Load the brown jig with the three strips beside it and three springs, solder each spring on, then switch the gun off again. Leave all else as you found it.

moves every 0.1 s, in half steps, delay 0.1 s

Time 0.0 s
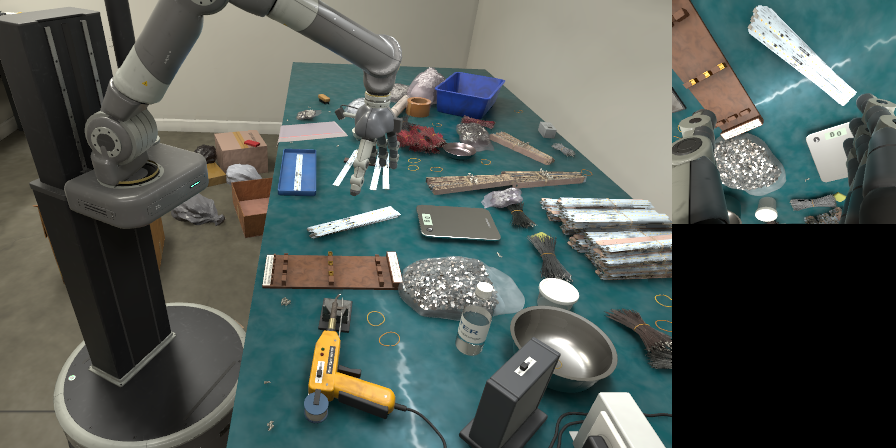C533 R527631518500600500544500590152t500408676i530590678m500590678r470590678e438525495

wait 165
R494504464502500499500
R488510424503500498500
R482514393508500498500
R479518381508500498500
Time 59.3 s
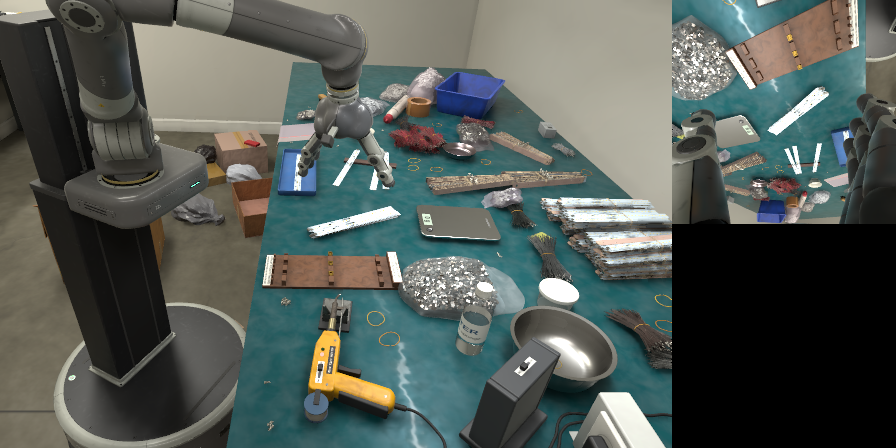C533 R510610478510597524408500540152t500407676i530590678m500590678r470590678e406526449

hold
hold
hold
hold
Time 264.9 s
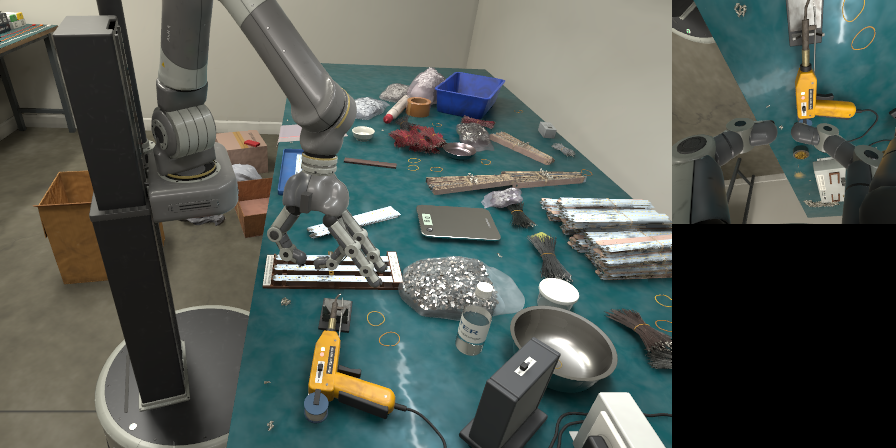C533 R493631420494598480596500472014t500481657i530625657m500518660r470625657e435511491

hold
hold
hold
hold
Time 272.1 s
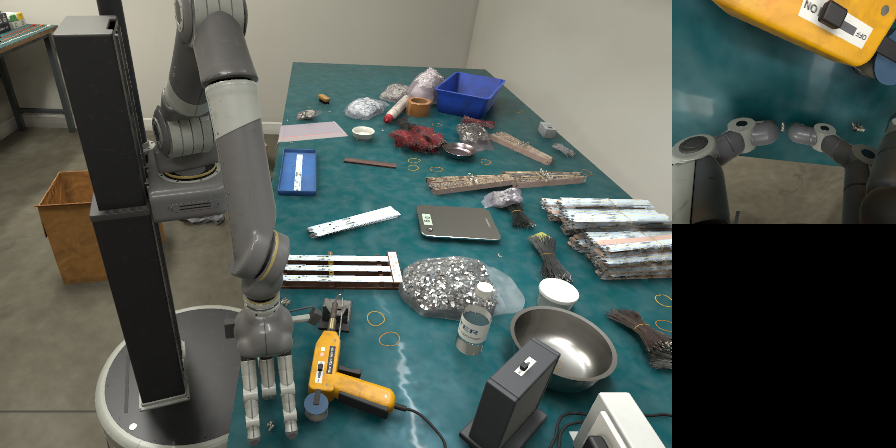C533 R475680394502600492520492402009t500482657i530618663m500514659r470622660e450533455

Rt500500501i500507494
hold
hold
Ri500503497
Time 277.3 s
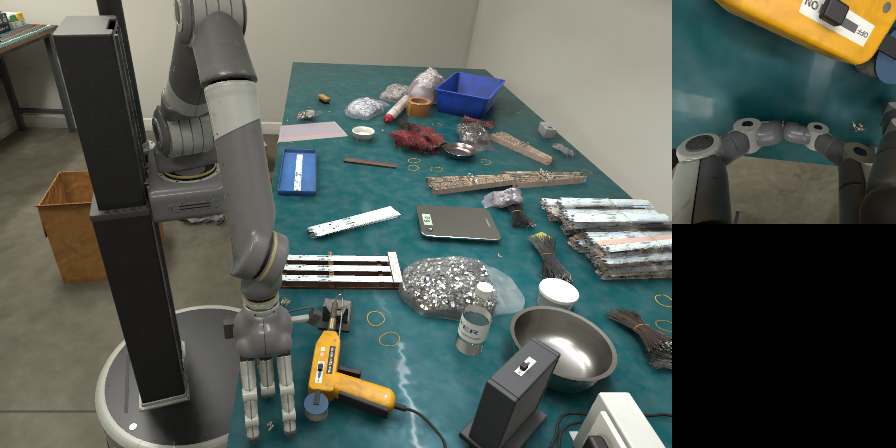C533 R474680394502600492521492402000t500487657i530611668m500508660r470610668e450533455

R500446500e481472527
R500422500e477462540
R502414503500502500500e478460547
R507412517500510500500e481458556
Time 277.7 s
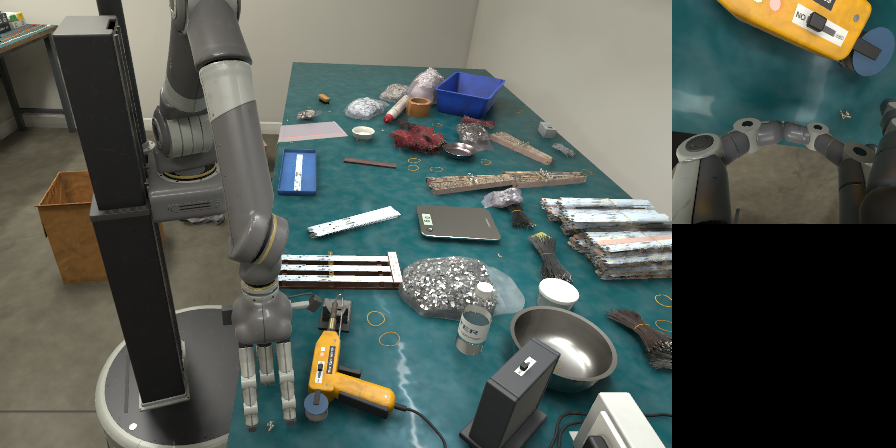C533 R475668395502600491520491403000t500487658i530611668m500508660r470610668e445525463

R512420537501522502500e486460565
R521446571501542502500
R530476600501558502500
R535494613501564502500
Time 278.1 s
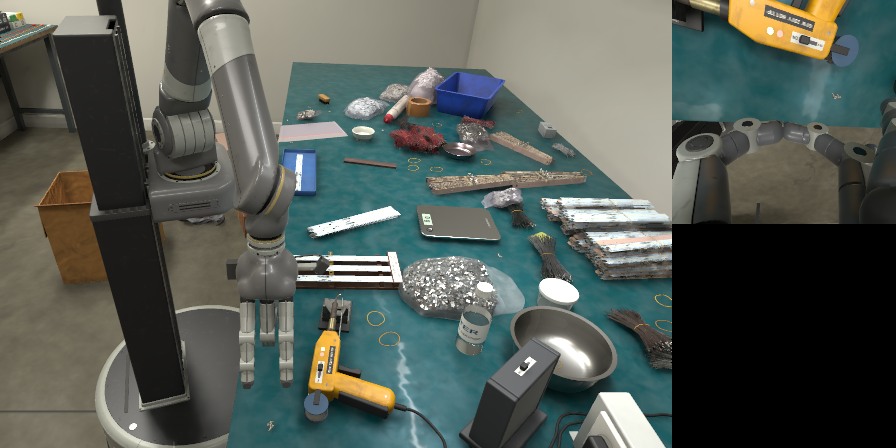C533 R478653406500600491497491400000t500487658i530611668m500508660r470610668e444517479

R534500614501566502500
R533500612500566500500
R535500611502564499500
R533502612503564501500
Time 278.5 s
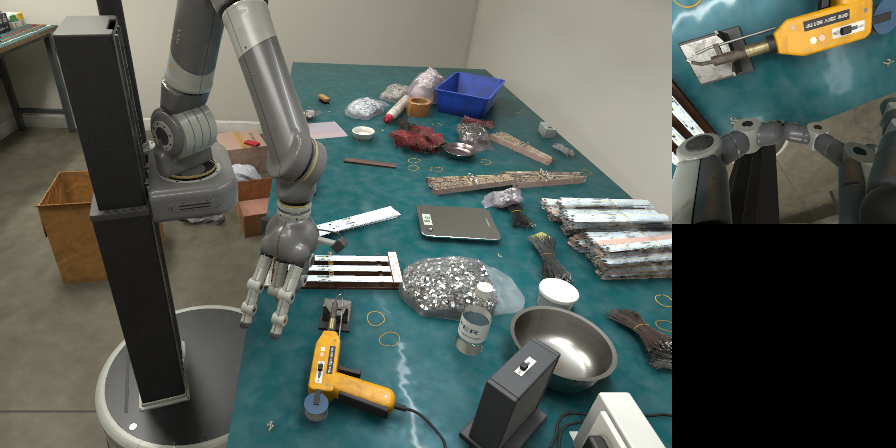C533 R485653431496600492449491414000t500487658i530611668m500508660r470610668e445514492

R533502612501564502500
R535500613500566500500
R535500616502568499500
R535502616502568499500
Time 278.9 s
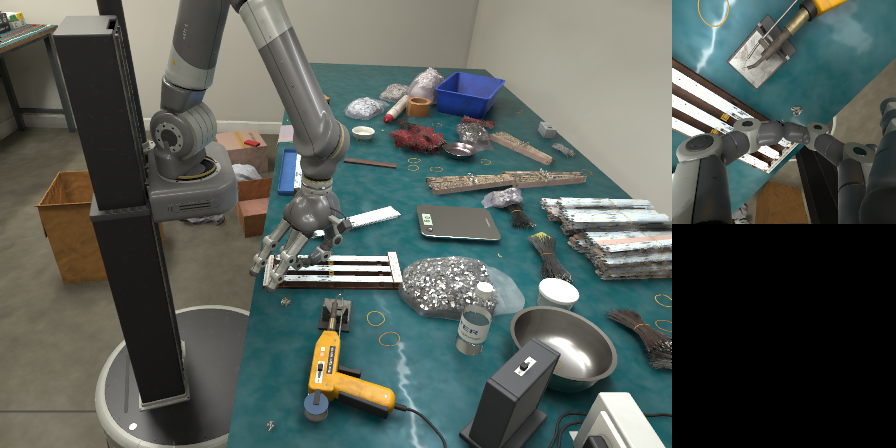C533 R493653456493600494414491450000t500487658i530611668m500508660r470610668e444512502

R535504613502568499500e500498525
R527526593502554499500
R517560559503536501500
R510574531503518501500
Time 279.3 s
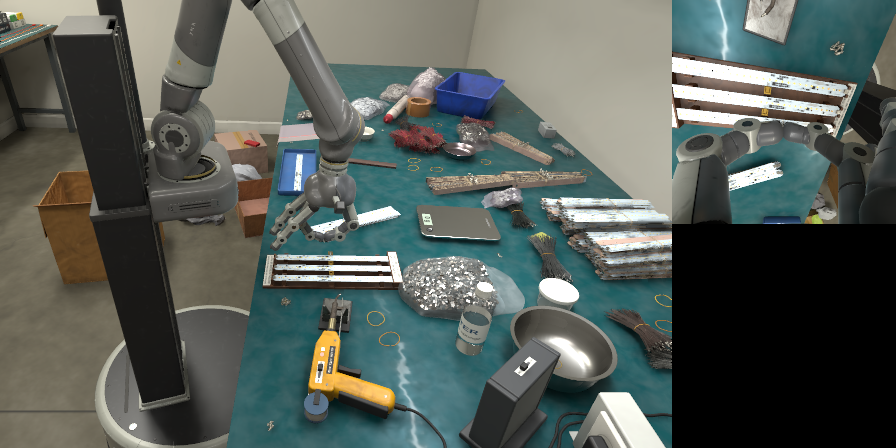C533 R499657478491600498401491491000t500487658i530611668m500508660r470610668e450514506

R505568509502506499500
R500544500
R499518498
hold
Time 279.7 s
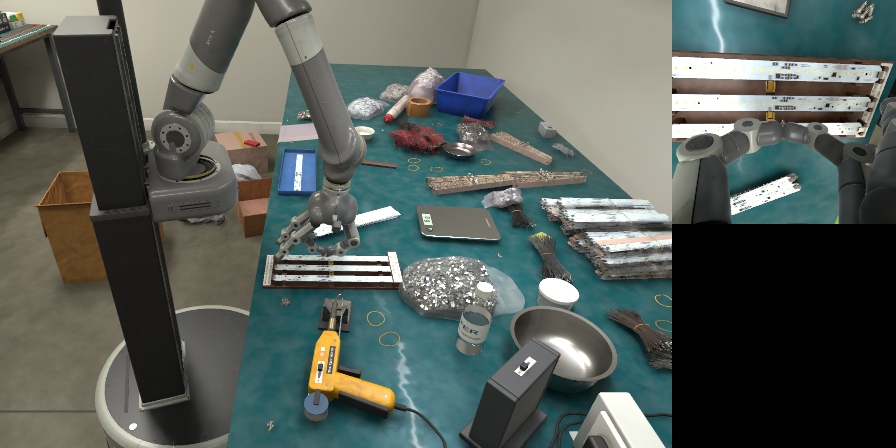C533 R500669480491600500400491497000t500487658i530611668m500508660r470610668e459518506

hold
hold
hold
hold
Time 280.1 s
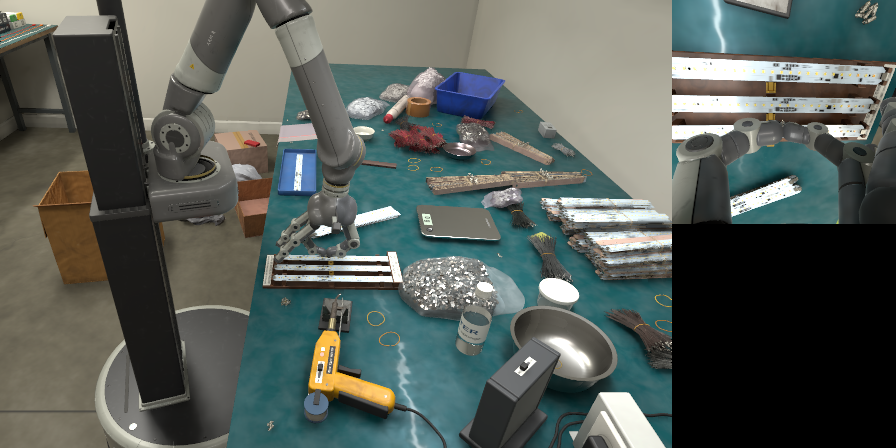C533 R500669480491600500400491497000t500487658i530611668m500508660r470610668e459517506

hold
hold
hold
hold
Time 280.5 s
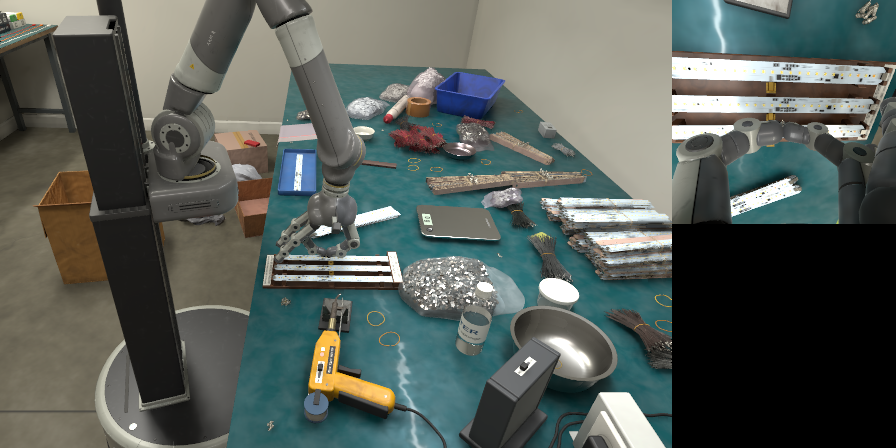C533 R500669480491600500400491497000t500487658i530611668m500508660r470610668e459517506

hold
hold
hold
hold
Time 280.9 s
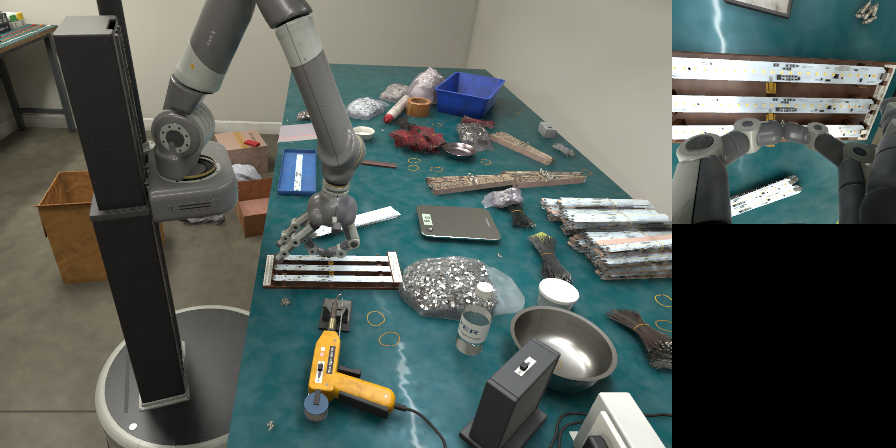C533 R500669480491600500400491497000t500487658i530611668m500508660r470610668e459517506

hold
hold
hold
hold
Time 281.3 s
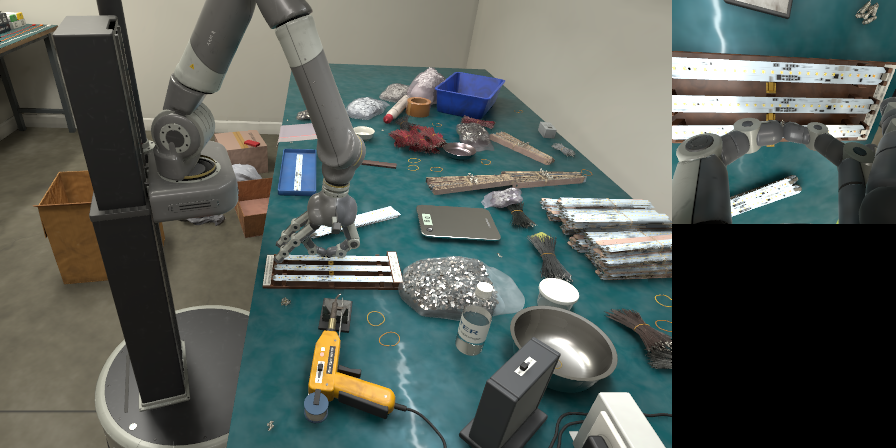C533 R500669480491600500400491497000t500487658i530611668m500508660r470610668e459517506

hold
hold
hold
hold
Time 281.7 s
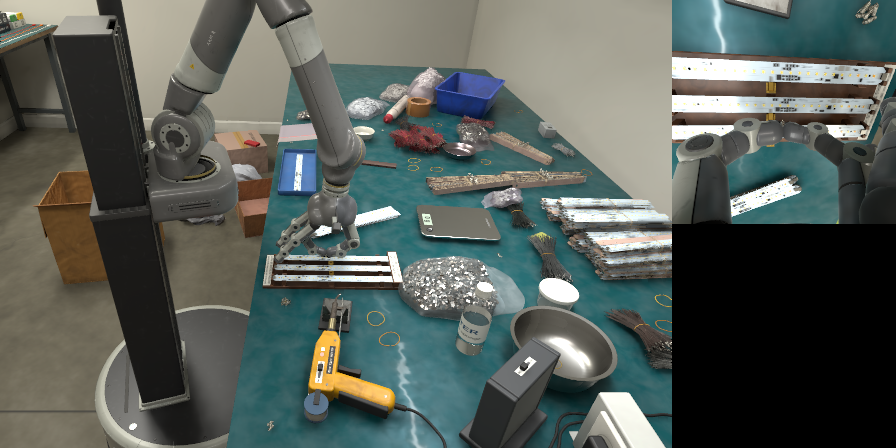C533 R500669480491600500400491497000t500487658i530611668m500508660r470610668e459517506

hold
hold
hold
hold
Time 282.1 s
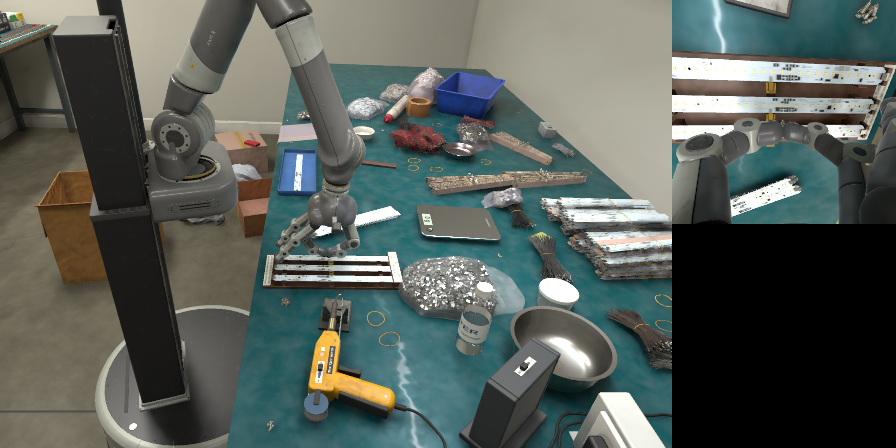C533 R500669480491600500400491497000t500487658i530611668m500508660r470610668e459517506

hold
hold
hold
hold
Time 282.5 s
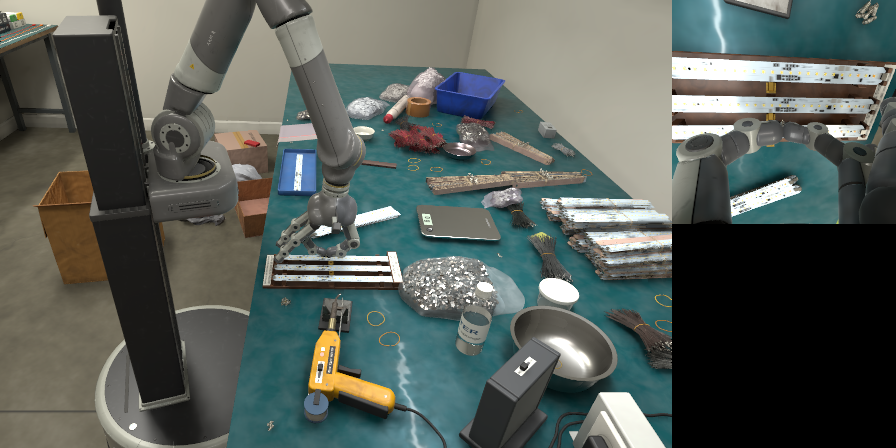C533 R500669480491600500400491497000t500487658i530611668m500508660r470610668e459517506

hold
hold
hold
hold
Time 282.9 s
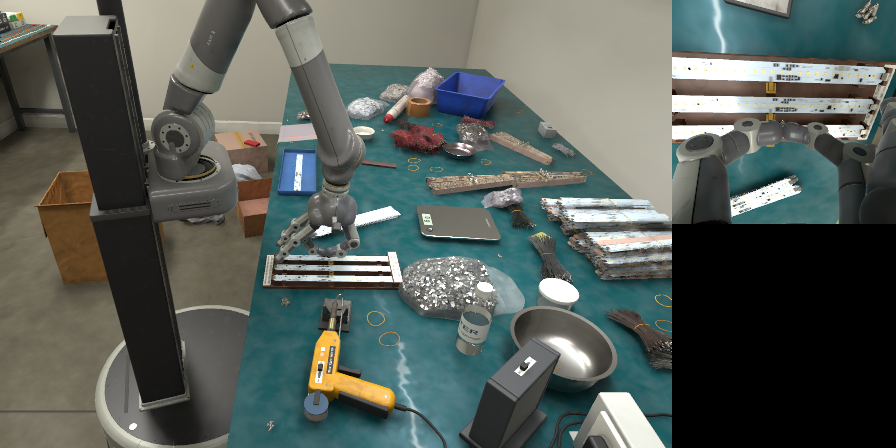C533 R500669480491600500400491497000t500487658i530611668m500508660r470610668e459517506

hold
hold
hold
hold
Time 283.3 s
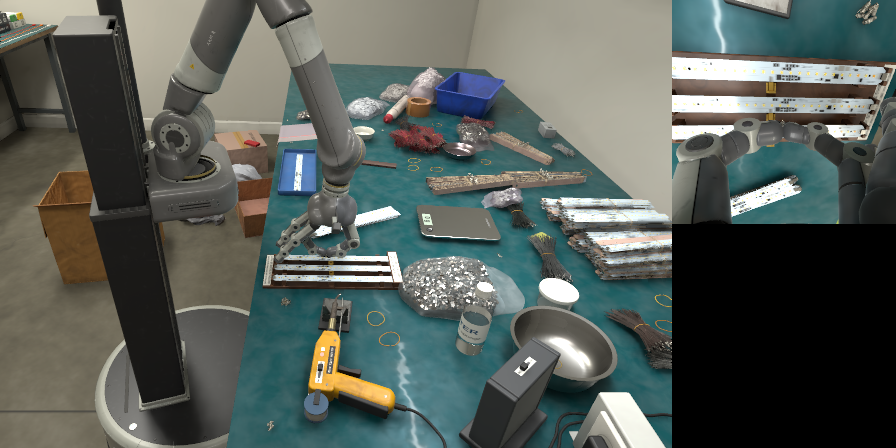C533 R500669480491600500400491497000t500487658i530611668m500508660r470610668e459517506

hold
hold
hold
hold
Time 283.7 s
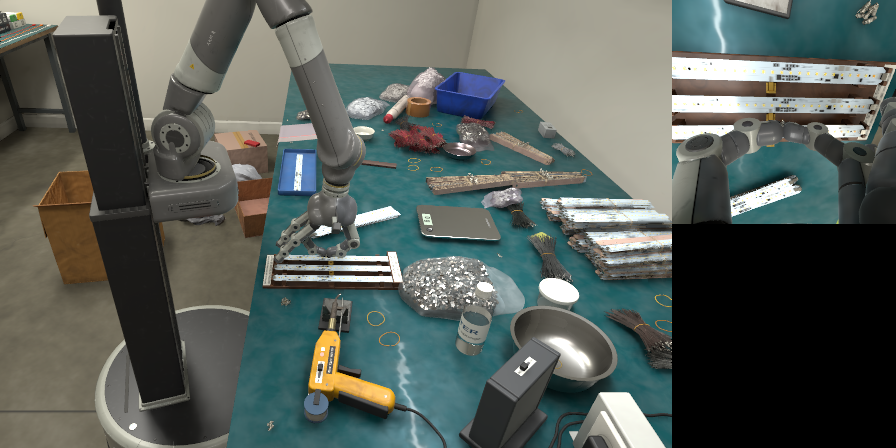C533 R500669480491600500400491497000t500487658i530611668m500508660r470610668e459517506

R512514498
R522528499
R520528498
R506518499
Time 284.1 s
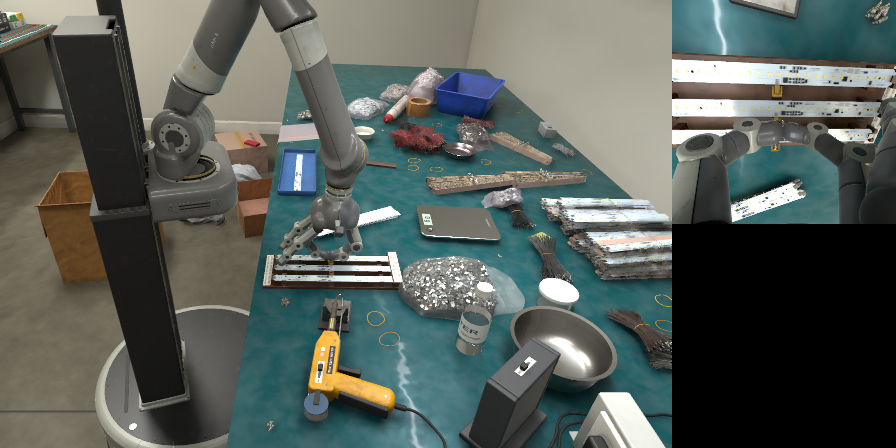C533 R503673480491600500400491497000t500487658i530611668m500508660r470610668e464521505

R498508501
R499502503
hold
hold
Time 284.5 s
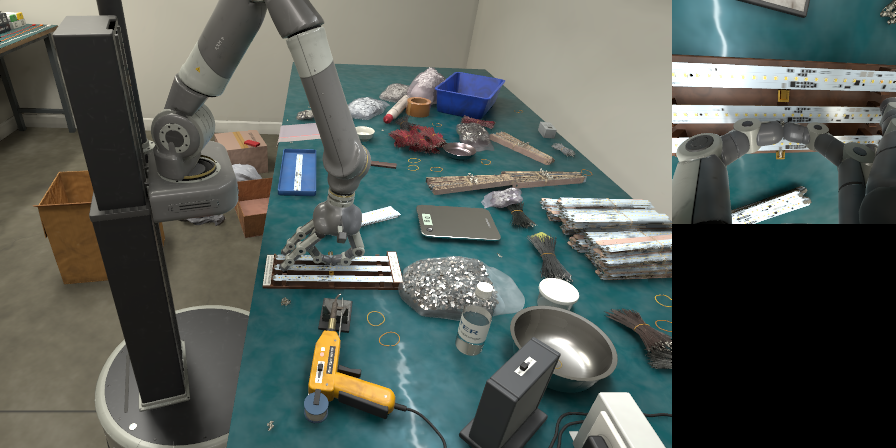C533 R503675480491600500400491497000t500487658i530611668m500508660r470610668e465521505

hold
hold
Rt500501500m500498499
Rt500500499m500499500
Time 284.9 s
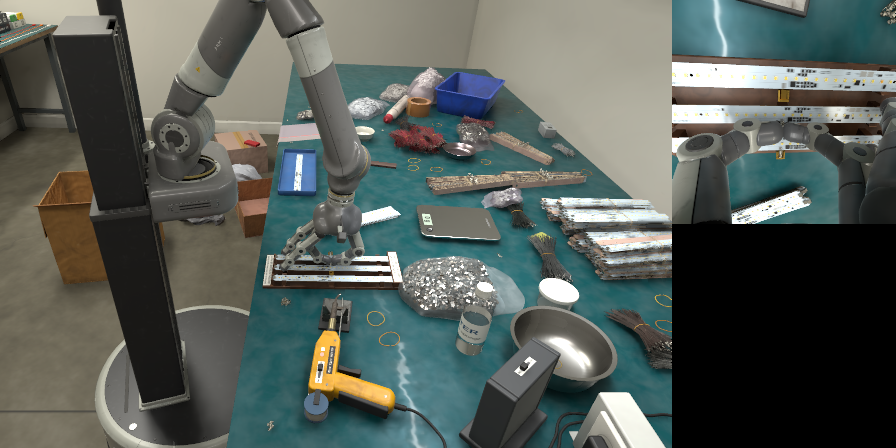C533 R503675480491600500400491497000t500487658i530611668m500508660r470610668e465521505

Rt500498500m500502500
Rt500496500i500502498m500506500r500503498
Rt500497500i500507495r500507495
hold
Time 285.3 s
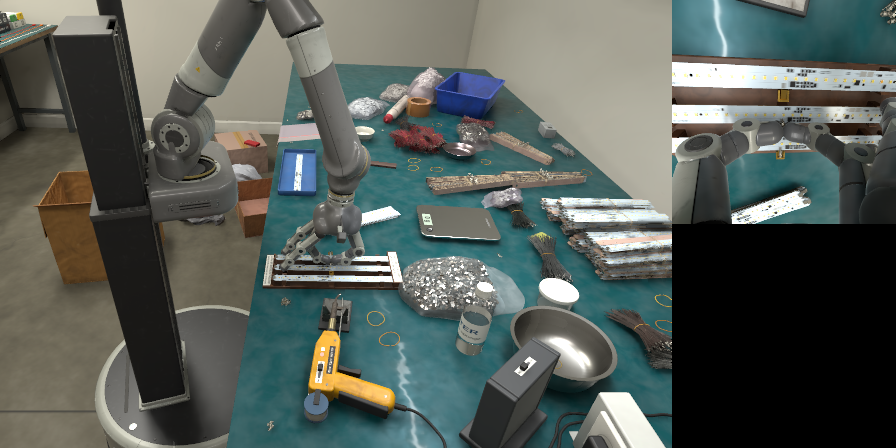C533 R503675480491600500400491497002t500486657i530611667m500511660r470611667e465521505

hold
Rr500502499
Rt500499501
Rt500498501
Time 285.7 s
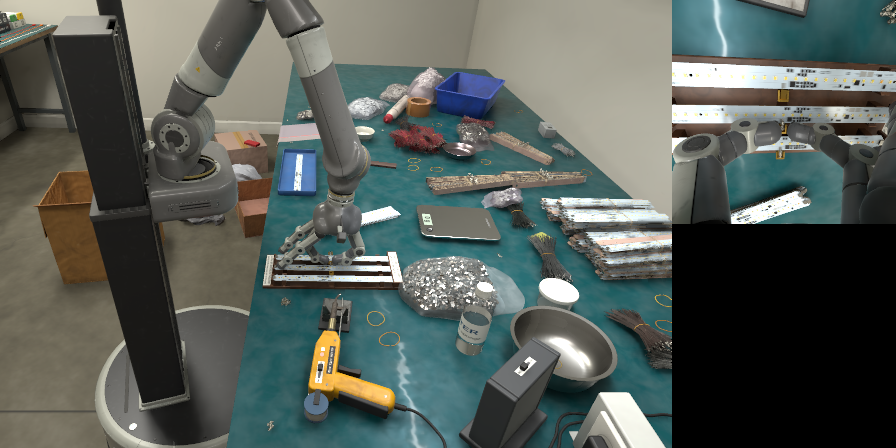C533 R503675480491600500400491497005t500485657i530617663m500514660r470617663e465521505

hold
hold
hold
hold
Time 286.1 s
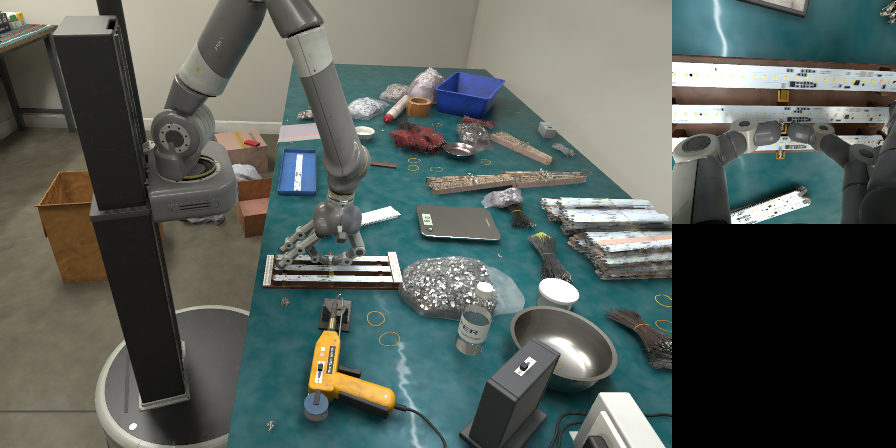C533 R503675480491600500400491497006t500485657i530617663m500514660r470617663e465521505

hold
Rt500498502
hold
hold
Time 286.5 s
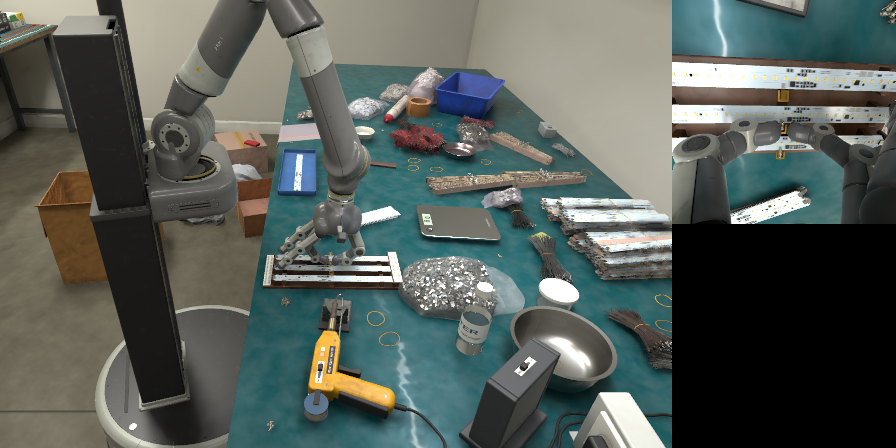C533 R503675480491600500400491497006t500484658i530617663m500514660r470617663e465521505

hold
Rt500499501
hold
hold
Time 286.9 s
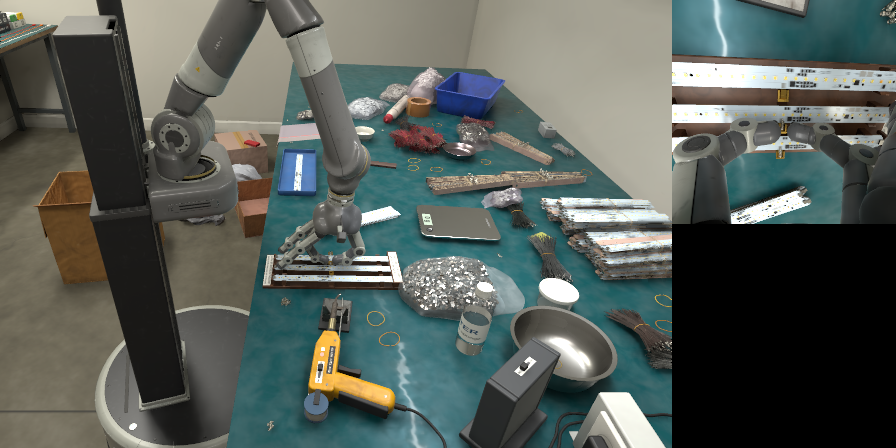C533 R503675480491600500400491497006t500484658i530617663m500514660r470617663e465521505

hold
hold
hold
hold
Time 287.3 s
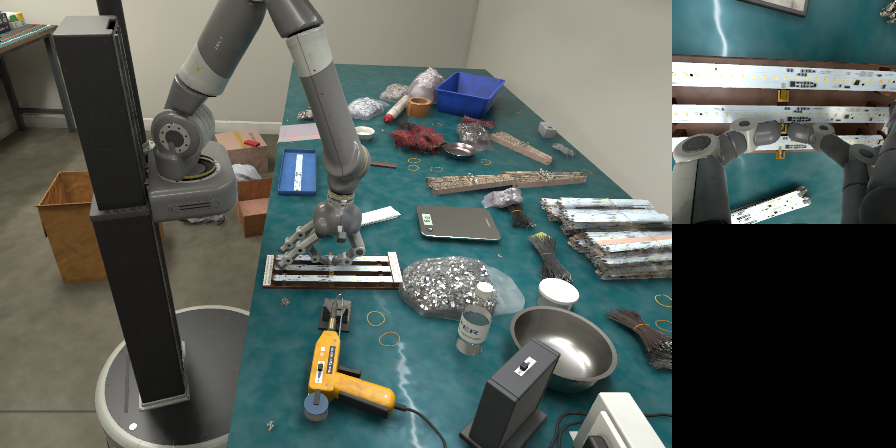C533 R503675480491600500400491497006t500484658i530617663m500514660r470617663e465521505

hold
hold
hold
hold
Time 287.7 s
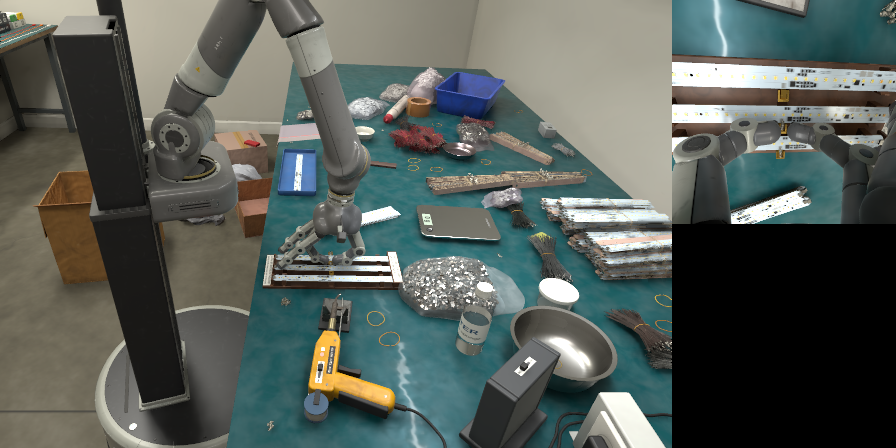C533 R503675480491600500400491497006t500484658i530617663m500514660r470617663e465521505

hold
hold
hold
hold
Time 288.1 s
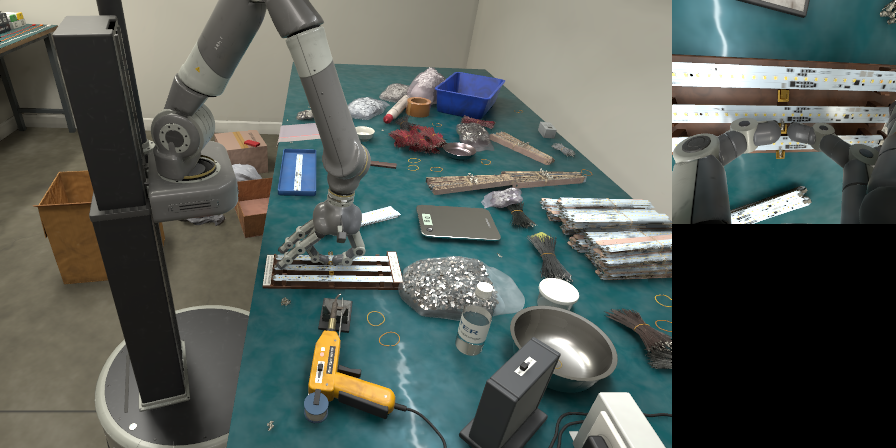C533 R503675480491600500400491497006t500484658i530617663m500514660r470617663e465521505

hold
hold
hold
hold
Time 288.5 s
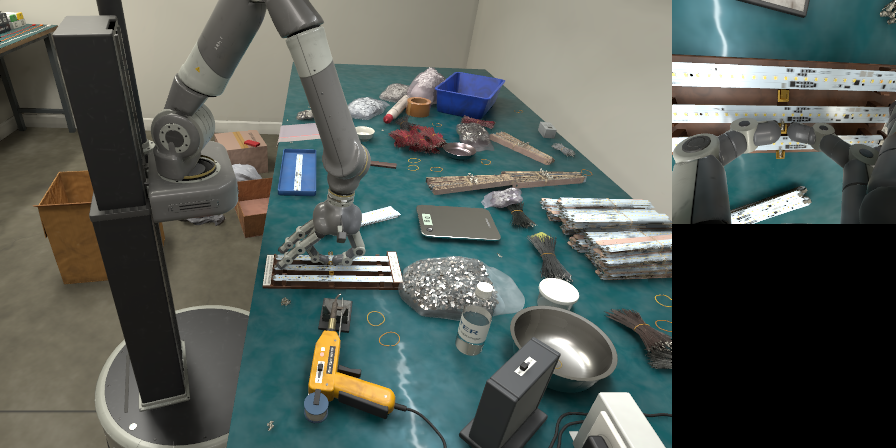C533 R503675480491600500400491497006t500484658i530617663m500514660r470617663e465521505

hold
hold
hold
hold
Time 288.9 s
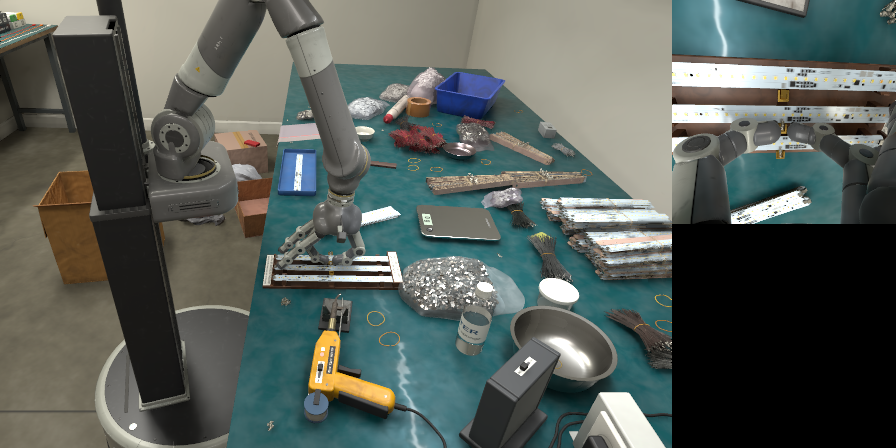C533 R503675480491600500400491497006t500484658i530617663m500514660r470617663e465521505

R501498502
R501496502
R500496500t500499500
R500498496
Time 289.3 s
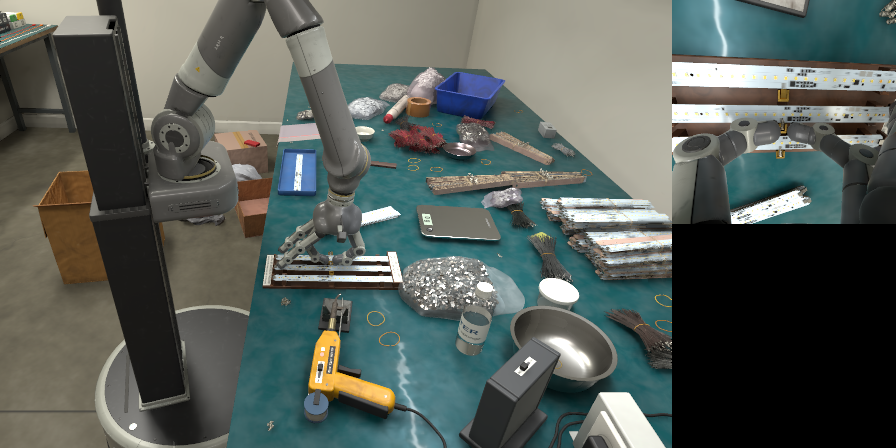C533 R503674480491600500400491497007t500484659i530617663m500514660r470617663e465521505

R499502494i500503498r500503498
R501504497t500501500i500505496r500505496
R500504500i500505496r500505496
R500504500i500503497
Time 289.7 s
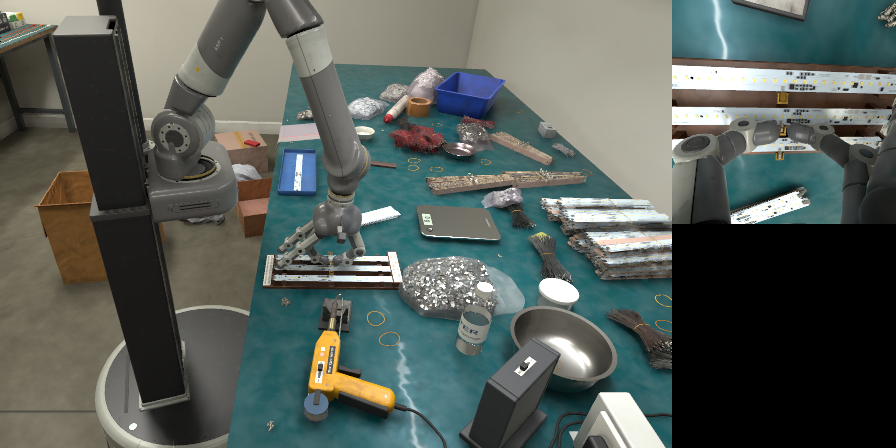C533 R503675479491600500400491497007t500484658i530621660m500514660r470621660e465521505

Rr500502498
Ri500502498
Rt500499500i500504496
hold
